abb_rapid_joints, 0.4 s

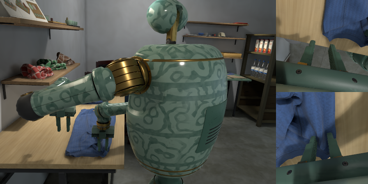R joints 47 0 -76 79 76 -110 -27, 369 61 822, 0 1 -100, -71 -71 -1, 25. L joints 66 42 -72 97 104 -110 43, 475 216 945, 1 0 -100, -70 -71 0, 32. Torso joints 391. Base. Camera -397 689 1397, 63 -73 -26, -75 -66 5
T_ROB_R: MoveAbsJ [46.7,-0.3,-75.9,79.3,76.2,-110.3,-26.6], vmax, fine, tool0;
T_ROB_R: g_MoveTo 24.7;
T_ROB_L: MoveAbsJ [66.5,41.6,-72.5,97.4,104.5,-110.0,43.3], vmax, fine, tool0;
T_ROB_L: g_MoveTo 31.8;
Set_torso [391.4];
Set_base [0.0,0.0,0.0];

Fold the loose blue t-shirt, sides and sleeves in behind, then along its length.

T_ROB_R: g_MoveTo 19.7;
Set_base [-0.1,0.2,0.0];
